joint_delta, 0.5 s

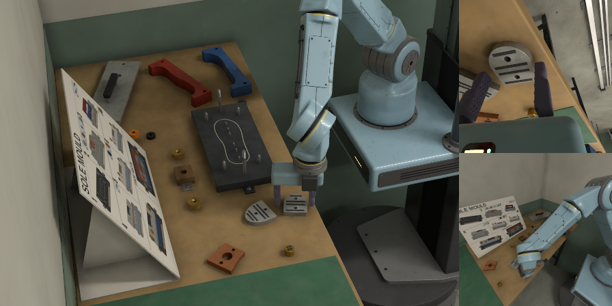R joints -29 35 26 104 -35 53 -19, 399 373 25, 1 1 -100, -95 32 -1, 60. Torso joints 454. Base. Camera 808 1521 1106, -16 -77 -62, -97 24 -4

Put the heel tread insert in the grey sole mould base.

R500511495502498484506500 B500500500
